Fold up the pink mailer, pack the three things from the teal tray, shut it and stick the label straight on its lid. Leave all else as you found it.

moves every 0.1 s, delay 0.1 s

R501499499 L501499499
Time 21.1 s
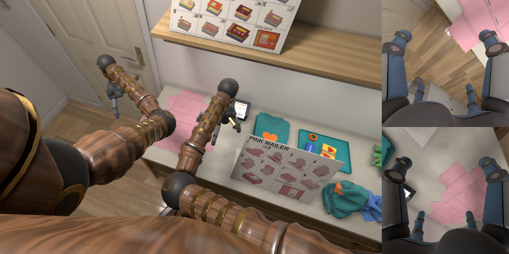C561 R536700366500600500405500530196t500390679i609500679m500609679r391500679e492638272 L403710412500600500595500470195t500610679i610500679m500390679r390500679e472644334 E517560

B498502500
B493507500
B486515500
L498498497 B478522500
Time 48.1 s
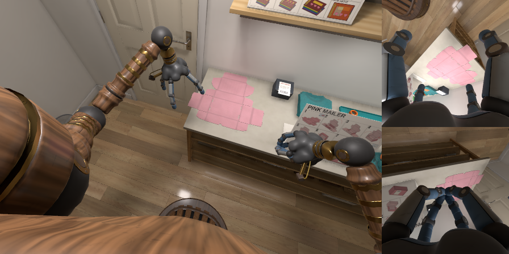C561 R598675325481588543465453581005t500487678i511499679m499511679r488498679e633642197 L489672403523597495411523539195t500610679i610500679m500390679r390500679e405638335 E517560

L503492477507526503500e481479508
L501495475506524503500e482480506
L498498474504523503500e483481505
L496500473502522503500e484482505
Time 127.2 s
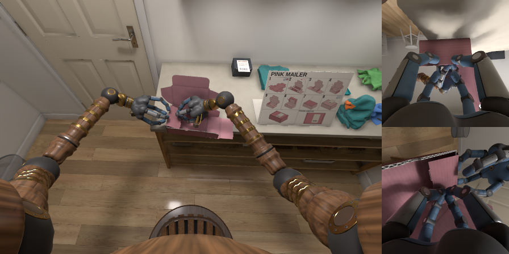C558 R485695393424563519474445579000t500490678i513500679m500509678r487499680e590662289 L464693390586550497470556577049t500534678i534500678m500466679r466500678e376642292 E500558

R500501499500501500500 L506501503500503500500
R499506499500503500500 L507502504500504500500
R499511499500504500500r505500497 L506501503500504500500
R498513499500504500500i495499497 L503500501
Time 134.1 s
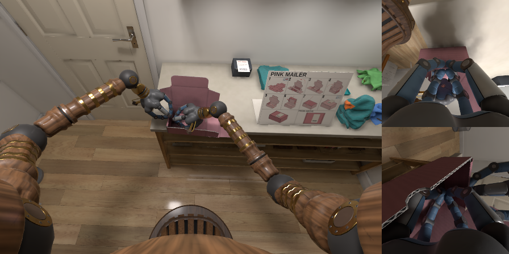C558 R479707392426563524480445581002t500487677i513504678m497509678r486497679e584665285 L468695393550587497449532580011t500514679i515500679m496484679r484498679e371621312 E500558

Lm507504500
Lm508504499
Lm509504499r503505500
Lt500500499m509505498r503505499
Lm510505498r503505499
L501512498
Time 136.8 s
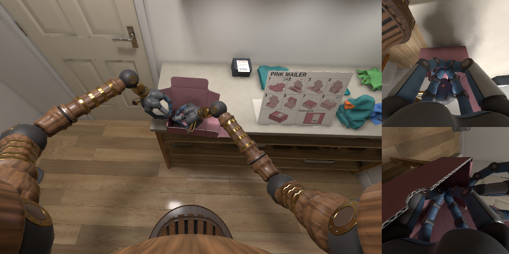C558 R479707392426563524480445581002t500487677i513504678m497509678r486497679e584665285 L468694393550587497449532580010t500515679i515501679m498485679r486499679e371621312 E500558

L499517498
L499518498
hold
hold
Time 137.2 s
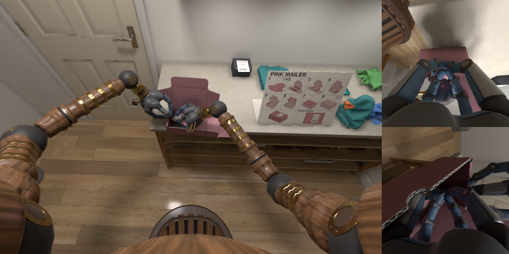C558 R479707393426563524480445581002t500487677i513504678m497509678r486497679e584665286 L467695393550586497449532580008t500511677i513500678m496483679r485496679e371621312 E500558

hold
Lm505511496
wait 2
R500501501
hold
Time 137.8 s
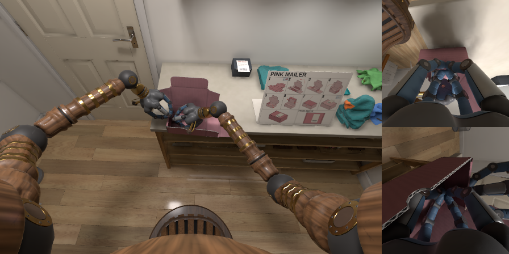C558 R479707393426563524480445581002t500487677i513504678m497509678r486497679e584665286 L467695393551586497449532580008t500511677i512500678m494483680r484495679e371621312 E500558

R501500500 L500516497
Lm507513494r513506494
Lt500496498i492499496m508515492r515507492
Li491499496m504515492r516504492
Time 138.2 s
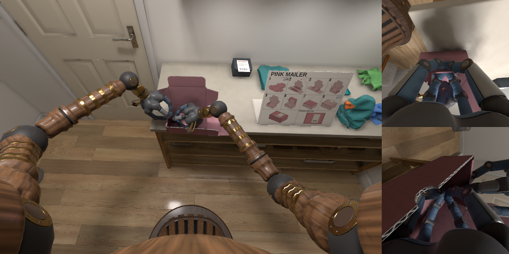C558 R480707392426563524480445581002t500488677i513504678m497509678r487497679e584665285 L467698392549587497448532580011t500512678i512501678m493481681r482493681e371622311 E500558

Rm500497498 L501503498t500498499i496499498m503507497r508503497
L501500499t500499500i500499500m500499500r499500500
L501497499t500501500i501500500m500499500r499500500
Rr504499498 L501494499t500502500i502500500m500498500r498500500
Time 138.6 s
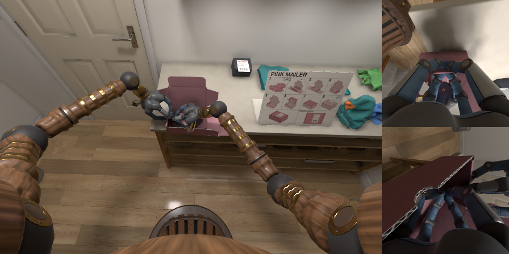C558 R480707392426563524480445581002t500488677i513504678m497509678r487497679e584665285 L467698392548587497448531580013t500512678i513501678m492480681r480493682e371622311 E500558

L500494499t500503499i502500499m501499499r499501499
L500496499t500503499i503500499m501497499r497501499
Lt500509500i507499500m504495499r494504498
Lt500507501i507499501m505497499r497505498
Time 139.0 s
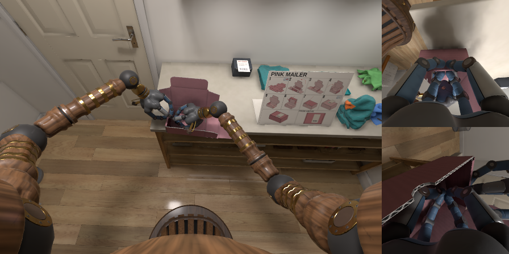C558 R480707392426563524480445581002t500488677i513504678m497509678r486496679e584665284 L467696392548587497448532580019t500516677i516501677m493477680r478494681e371621311 E500558

L500498499m505500499r500504499
L500495499t500501501i503500501m504501499r501503500
Rr504500497 L499493499t500501501r501502500
L499492499m501501500r501501500
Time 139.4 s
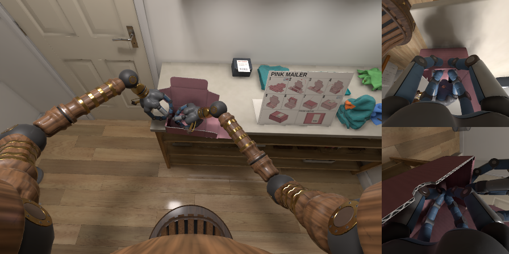C558 R480707392426563524480445581002t500488677i513504678m497509678r486496679e584665284 L467695392549587497448532580027t500522678i522500679m499476679r476499679e370621311 E500558

L500492499
L500491499
L501490499
Rr505500498 L501490499
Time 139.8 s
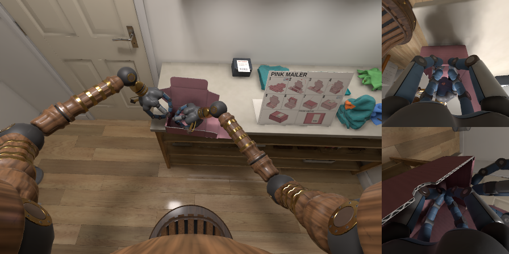C558 R480707392426563524480445581002t500488677i513504678m497509678r486497679e584665284 L466691392549587497448532580027t500523679i522500679m500477679r477500679e370619311 E500558

L501493499
hold
hold
hold
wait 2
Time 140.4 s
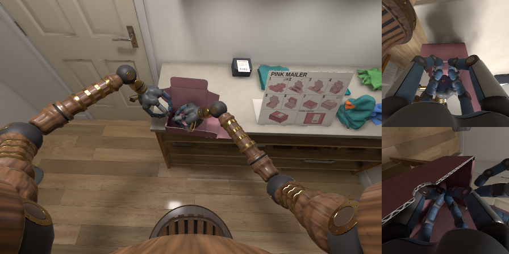C558 R480707392426563524480445581002t500488677i513504678m497509678r486497679e584665284 L466689392549587497448532580026t500523679i522500679m500477679r477500679e369618311 E500558

R501499498
hold
R501499498
hold
Ri497502499
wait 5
R507495498 Lt500496500i496500500m500505499r505500499
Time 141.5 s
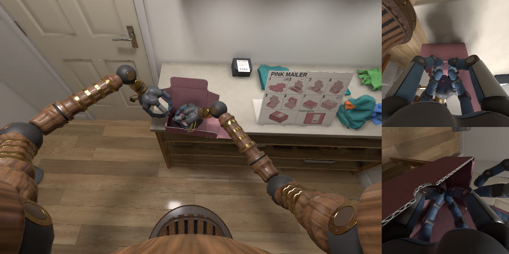C558 R480707392426563524480445581002t500488677i512504678m497509678r486497679e584665284 L466689392549587497448532580026t500523679i522500679m500477679r477500679e369618311 E500558

R514490497 Lt500495500i495500500m500506499r506500499
R519486496 L501499498t500495500i495500500m500506500
R521482495 Lt500495500i495500500m500505500r505500500
R524478494e511499494 Lt500495500i495500500m500505500r504500500
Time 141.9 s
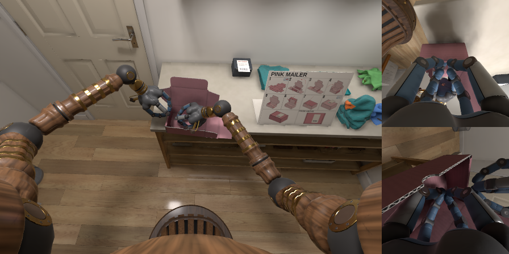C558 R485703391426563524480445581002t500488677i512504678m497509678r486497679e585666281 L466689392549587497448532580017t500518679i518500679m500482679r482500678e369618311 E500558

R527474493e513499494 L501499499500500502500t500495500i495500500m500506500r504500500
R527473493e512499495 L503498499501499508500t500495500i494500500m500505500r505500500e503486514
R524475493e511498497 L506496498503499514500t500495500i494500500m500506500r505500500
R519480494 L507494498504499516500t500494499i493500499m500507499r505500500
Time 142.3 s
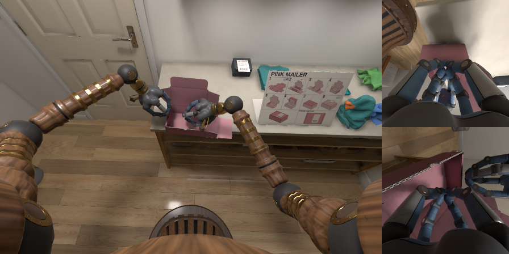C558 R496693388426563524480445581002t500488677i512504678m497509678r486497679e589667277 L466689392544590497446529579005t500512679i513500680m500487680r486500679e369616313 E500558

R516486495500499500500t500501500i498501499 L507495498504499517500t500494499r507500499
R518491492500498500500t500492502i507501501m501507501r496500500 L506496499504499517500t500496498i494500497m500506497r505500498
R523493487501496501500t500476502i523501502m501524502r479500501 L505496499503499515500t500493496i490500495m500510495r508500495
R531493482501495502500t500464503i527501501m501533501r469500502 L503497498502499509500i489500495r509500495
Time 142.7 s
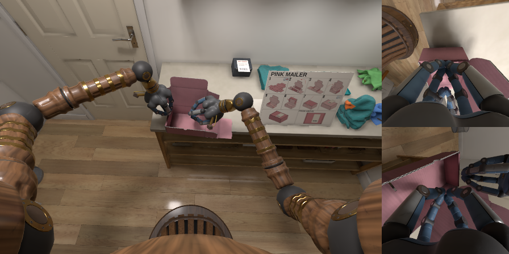C558 R504686386426563523479445581005t500486678i514505679m497510678r485496679e591667274 L468688392521598504440510580002t500510681i512500681m500489681r488500681e373606323 E500558

R536492478501494502500t500476499i527499500m501529500r474500500e508502484
R538492476501493502500t500490499i516498500m501517500r486501499e511500485 L500499499i490500495r508500496
R539492477501493502500i507498500m501507500r495502499 Li491500495
R539492477500493502500t500501500i501498500m501501500r499502500 Lt500494497m500509495r508501496
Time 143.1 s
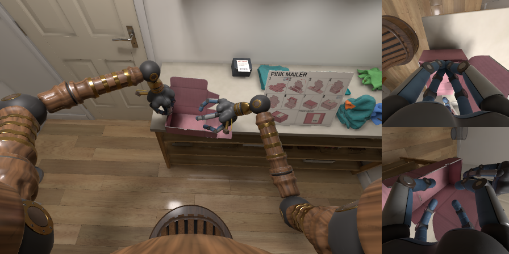C558 R518683377422560519474442577070t500454679i544504679m498543679r457497679e592669265 L468687392513599506439503579001t500510680i511500681m500489681r488500680e376604327 E500558

R539493476500493501500
R534498474501494501500t500502500i499498500 Li491499495
R528503472500495502500r501501500e499502484 Lr507500496
R517507475499496501500m500499500 Li492499495m499508495
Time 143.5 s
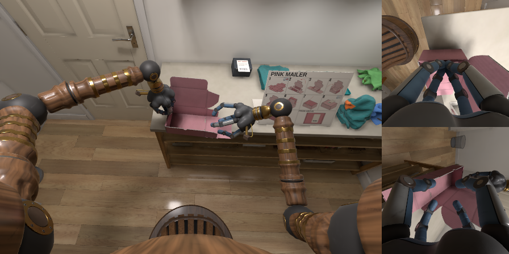C558 R535680367420558514469440574070t500455679i545502679m499545679r456499679e592670257 L468687392513599505439503579001t500510680i511500681m500489681r488500680e375604327 E500558

R507510480t500501500e481506490 Lt500495496
R502511482i499499500e470508492
R500510485t500501500m501499500r501501500e481505492 Lt500495497i492499496
R500508488500499499500e509499489 Lm499508496r507501496
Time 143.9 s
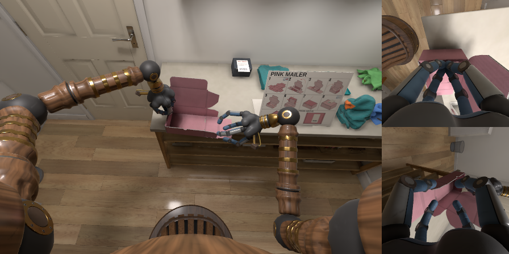C558 R540684358418557511468440573068t500456679i544501679m499544679r456499679e582673251 L468687392513599505439503579002t500510679i511499680m499489680r488500680e376604327 E500558

R501507488e535493485
R502507488e553486484 Lt500495497
R502507489e556482486 Lr506501496
R501507489e543484489
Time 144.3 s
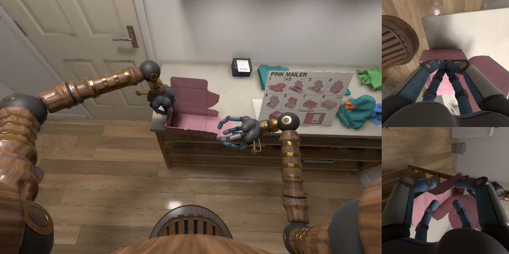C558 R540687354419558511467440573067t500457679i543500679m500543679r457500679e594670244 L468687392513599505439504579002t500510680i511499681m499489680r488500680e376604327 E500558

R500507489e532486490 Li493499496
R500508486e536483489 Lm499507496
R501509485e535481490 Li493498496
Re520489495 Lt500496497
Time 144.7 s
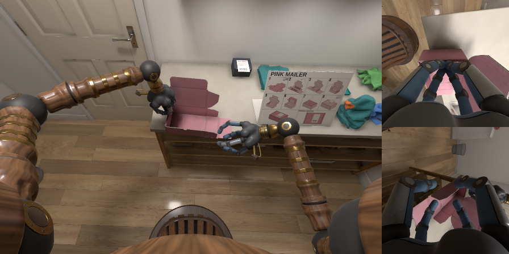C558 R540691349419558510467440573066t500457679i543500679m500543679r457500679e611663239 L468687392513599505439503579001t500510679i511499680m499489680r488500679e376604327 E500558

R501501497 Lm498507496
hold
R499499499
Li494499496
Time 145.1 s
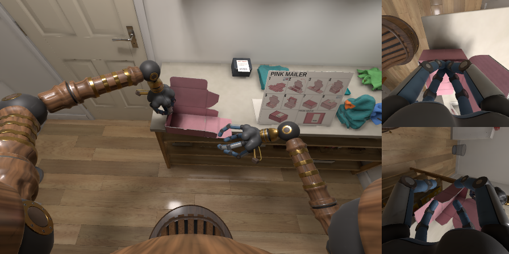C558 R540693347419557511467440573066t500457679i543500679m500543679r457500679e616660237 L468687392513599505439503579002t500511679i511499680m499489680r488500679e375604327 E500558

Lr506501497
R499499499 L499499498m499506496
R498499499
L499499499
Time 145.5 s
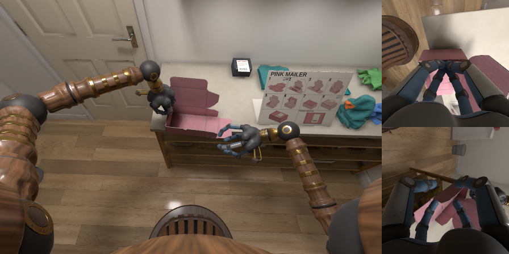C558 R540692347419557510467440573066t500457679i543500679m500543679r457500679e616660237 L468687392513599505439503579002t500511679i511499680m499489680r488501679e375604327 E500558

Li494499497
hold
Lt500496498r505501497
L500502498
L500507497m500506497
